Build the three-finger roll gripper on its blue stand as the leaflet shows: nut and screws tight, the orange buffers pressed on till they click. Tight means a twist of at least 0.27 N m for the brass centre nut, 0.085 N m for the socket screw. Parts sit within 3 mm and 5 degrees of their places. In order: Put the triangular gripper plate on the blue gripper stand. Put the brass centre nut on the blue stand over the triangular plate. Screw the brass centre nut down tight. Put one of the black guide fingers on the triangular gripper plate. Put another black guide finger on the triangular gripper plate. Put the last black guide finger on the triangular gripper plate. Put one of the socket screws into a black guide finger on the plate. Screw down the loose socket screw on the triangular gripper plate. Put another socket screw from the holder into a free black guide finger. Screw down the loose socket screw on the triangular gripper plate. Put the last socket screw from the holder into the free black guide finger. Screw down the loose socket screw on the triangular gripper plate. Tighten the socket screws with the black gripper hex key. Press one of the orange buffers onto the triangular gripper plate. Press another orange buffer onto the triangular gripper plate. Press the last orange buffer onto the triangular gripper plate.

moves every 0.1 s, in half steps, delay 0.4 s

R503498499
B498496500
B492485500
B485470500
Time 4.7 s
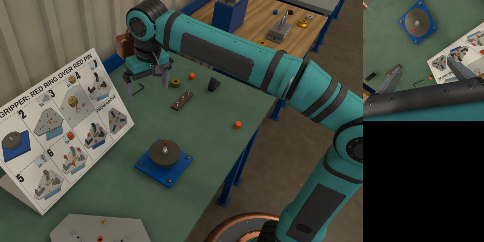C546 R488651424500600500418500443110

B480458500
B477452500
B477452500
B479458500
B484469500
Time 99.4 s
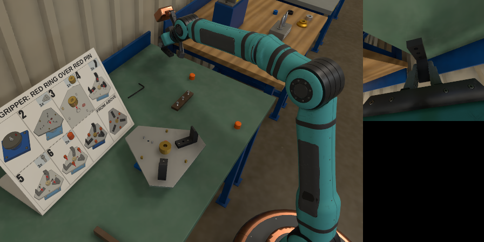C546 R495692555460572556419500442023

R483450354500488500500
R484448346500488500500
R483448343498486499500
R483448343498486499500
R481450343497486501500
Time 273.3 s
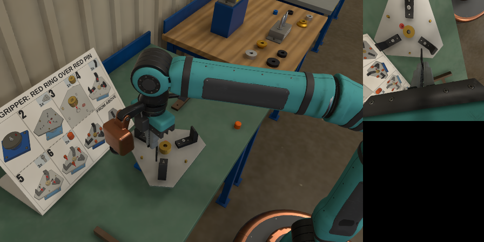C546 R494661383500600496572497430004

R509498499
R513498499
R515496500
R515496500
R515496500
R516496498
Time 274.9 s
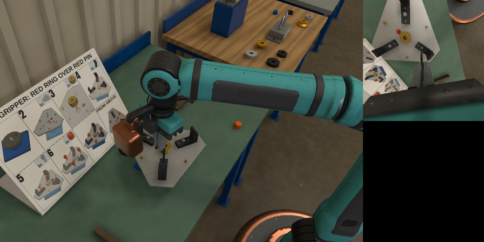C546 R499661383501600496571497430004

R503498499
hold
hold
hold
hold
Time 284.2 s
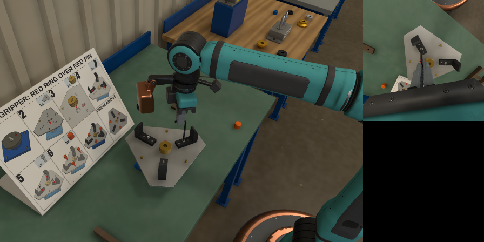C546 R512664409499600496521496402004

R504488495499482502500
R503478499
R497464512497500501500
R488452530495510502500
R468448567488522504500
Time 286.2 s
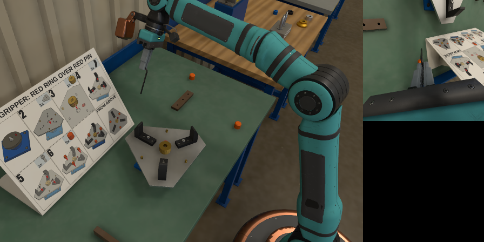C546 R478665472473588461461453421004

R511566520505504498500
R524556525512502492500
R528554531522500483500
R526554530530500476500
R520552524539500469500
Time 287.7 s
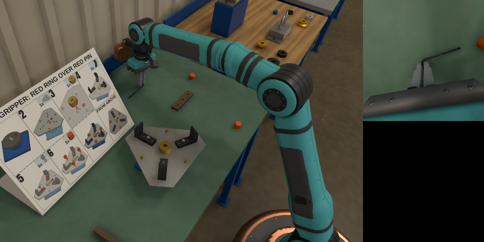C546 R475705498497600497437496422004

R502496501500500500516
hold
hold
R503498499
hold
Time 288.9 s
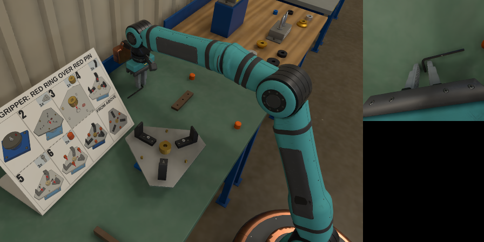C546 R475706498500600499437499422020

R478462448476402564500
R477468447481400572500
R475472444487404577500
R474478442491408583500
R473484439496414587500
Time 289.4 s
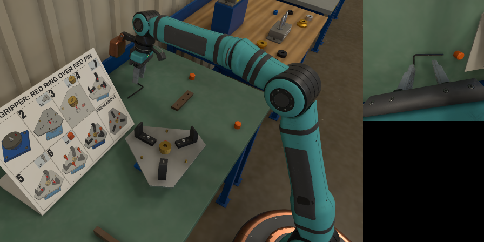C546 R473694492482597485473480406042

R469498439500428584500
R466514440501444572500
R467530449501466546500
R472536462499484523500
R484526476
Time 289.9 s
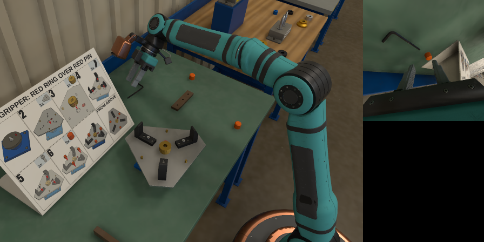C546 R467689479452574454553483417042

R494512489
R502500496500500500500
hold
hold
R497504497
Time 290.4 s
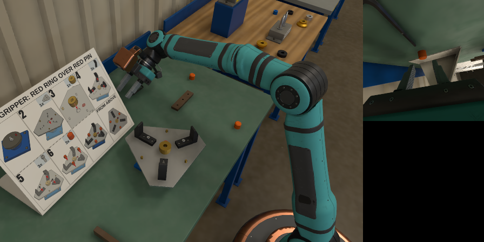C546 R460695471444560443571500430042

R494510493
R491516490
R491516490
R491516490
R492516488
R492516488
R492514488
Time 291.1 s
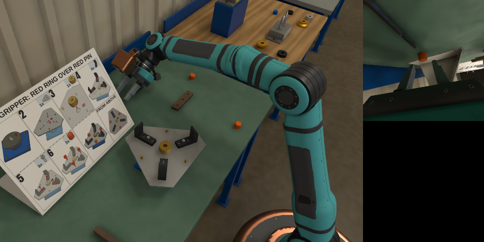C546 R459697470444560443571500430042

R491512490
R493510491
R496506494
hold
hold
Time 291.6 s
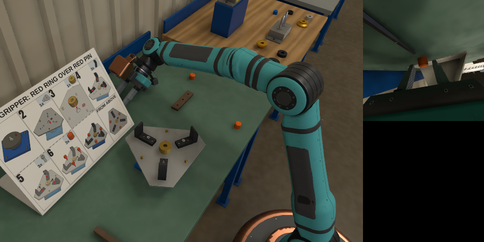C546 R457701467444560443571500430042

R503496499500500500460
R503496499500500500460
R503496499500500500460
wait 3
R503496499500500500463
hold
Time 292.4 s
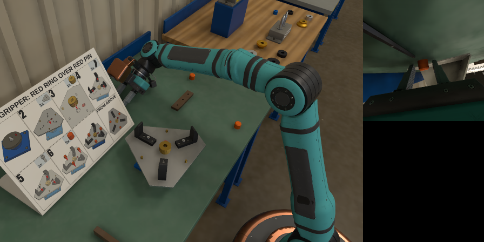C546 R456703466444561443571500430042

hold
R503486499
R503472499
R503454499
R502444501
R502456501
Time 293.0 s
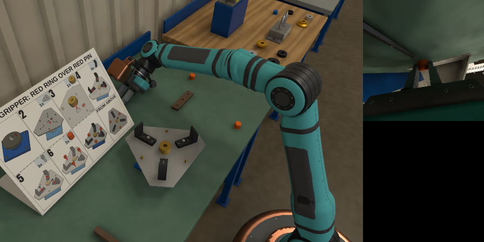C546 R456703466444561443571500430023

hold
hold
hold
R529486503
R559474505
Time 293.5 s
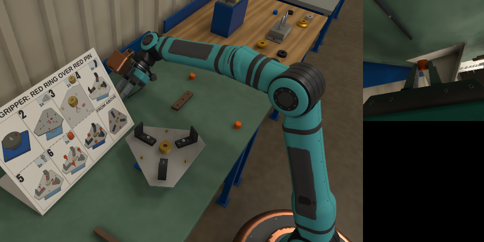C546 R456695466444561444571500430023

R596452499499500502500
R616434486
R629422467
R628414447
R621416427501498498500
R612420408501496498500
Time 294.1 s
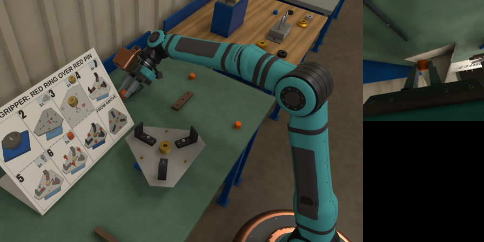C546 R461692467444560443571500430023

R598434389
R586452371498496499500
R563484359
R539516358
R516542379
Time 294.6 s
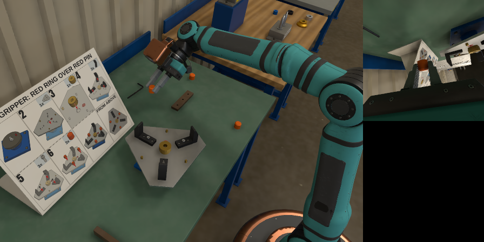C546 R490674455444560443571501430023

R502554408500498500500
R498558447
R497554475
R501536492
hold
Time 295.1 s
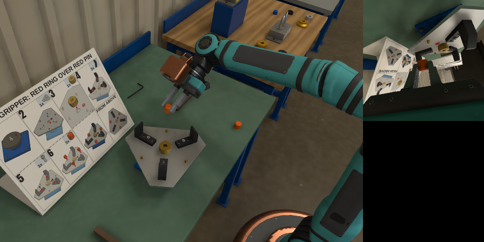C546 R503672426445560442572500431023

R503502499
hold
hold
hold
R502500501
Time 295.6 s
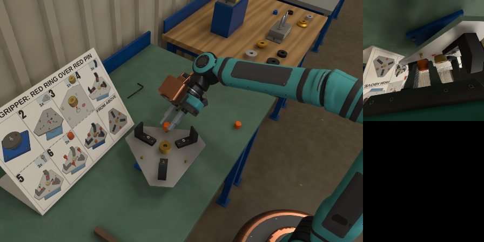C546 R502682420445560442573500431023

R502504501
R502508501
R503510499
R503512499
R503510499
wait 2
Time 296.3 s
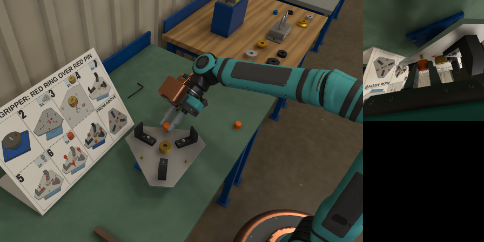C546 R502683420445560442573500431023

hold
hold
R501502498
R501506498
R501510498
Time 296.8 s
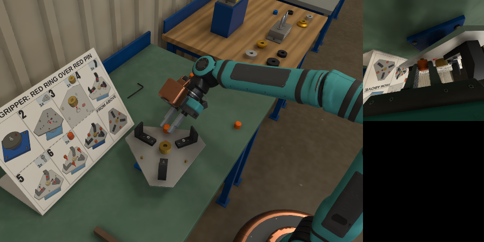C546 R502685420445560442573500432023

R501510498
hold
hold
R501502498
R501500498
hold
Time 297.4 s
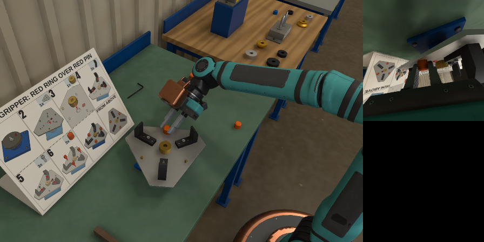C546 R502686420445560442573500432023

R501498498
hold
hold
R501498498500500500514
R501498498500500500513
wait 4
R508472508
R518444514500502500506
R539410521500510500500
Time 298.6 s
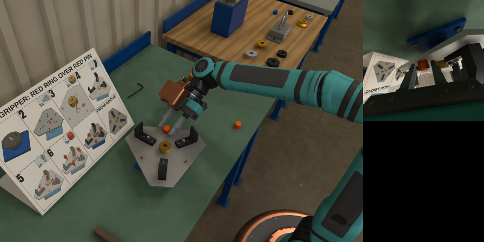C546 R502686420445560442573500432036

R563394526500520500500
R594400530502536501500
R620422535503550499500
R639460536503560499500
R646494539501566498500
R648528540501568498500
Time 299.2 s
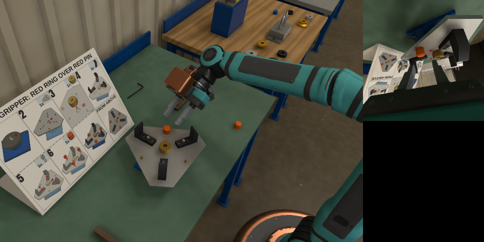C546 R508674423442560444569500428042

R646550539501570498500
R644566540501568498500
R642576539501568498500
R637584540502566496500
R631586539502564496500
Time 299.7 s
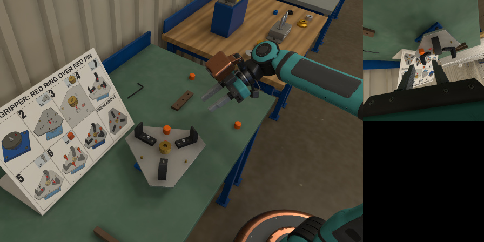C546 R536666432425560474533500406042

R604582537502554496500
R572572534502542496500
R530562528502526496500
R498550521
R486534512
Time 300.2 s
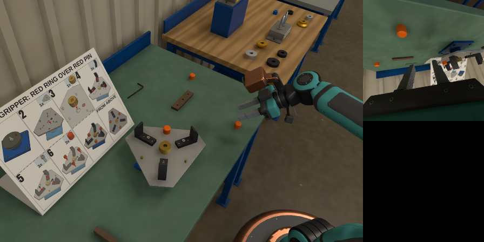C546 R566681440421561512484499401042

hold
hold
hold
hold
hold
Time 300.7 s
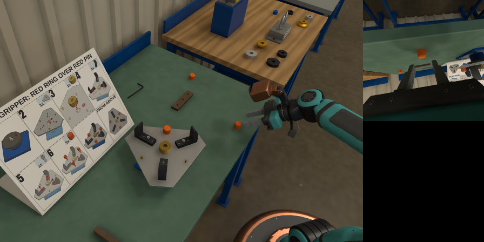C546 R573694446426561527465500406042

hold
R500500500
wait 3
R496506500
R490516502
R485522505
R484522506
R484520506
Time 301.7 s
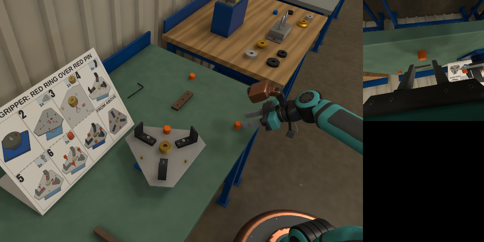C546 R573695446426562528465500406042

R484520506
R485520505
R488518504
R493510501
R496504500
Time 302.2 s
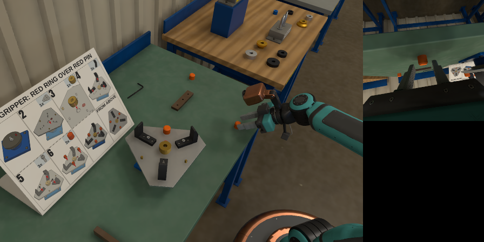C546 R570700447426562528465500406042

hold
hold
hold
R503498499500500500460
R503498499500500500460
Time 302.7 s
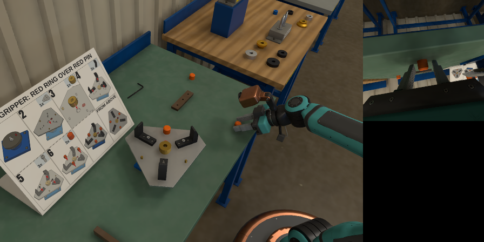C546 R567703448426562528465500406042

R501498498500500500461
hold
R501492498
R502480501
R502464501
R501448498
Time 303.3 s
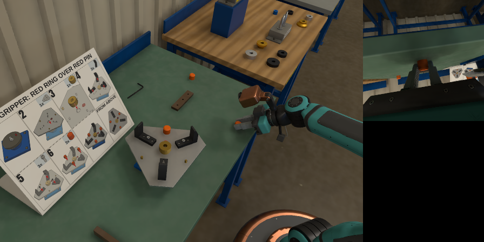C546 R567703448426562528465500406023

R501450498
R501466498
hold
hold
hold
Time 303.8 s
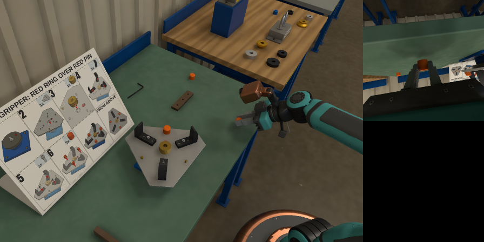C546 R567698448426562527465500406023

R487476490502496501500
R468452478502492501500
R443426461500486500500
R423412446500482500500
R404406434499478502500
R391408424499474502500
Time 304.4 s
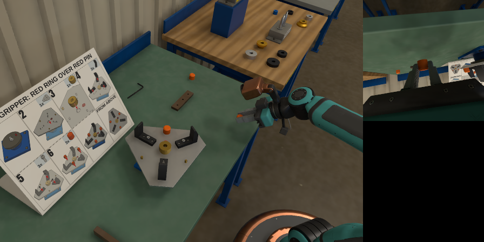C546 R567693448426562527465500406023

R382418419499470502500
R375430416499468502500
R372442412499466502500
R369454409499466502500
R365468407499466502500
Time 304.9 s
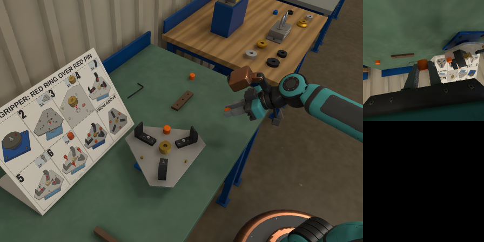C546 R550676437424562518478501402023

R363480406498466504500
R363496406498464504500
R366512405499466502500
R373534410499468502500
R383552417497470501500
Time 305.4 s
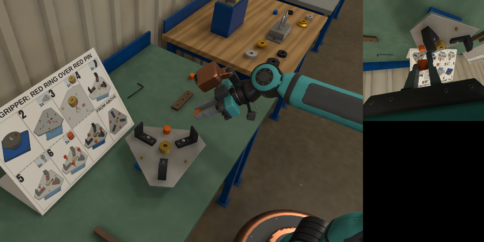C546 R525665420422562501499501400023

R407562433497476501500
R431566452497482501500
R462564471
R486556488
R499536497
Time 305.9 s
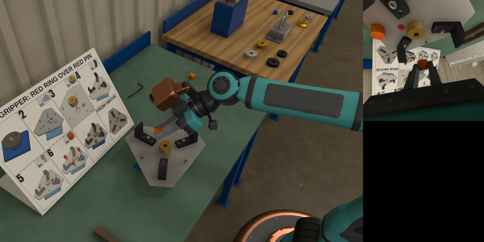C546 R493668399424562481526501403023

hold
hold
hold
R503498499
hold
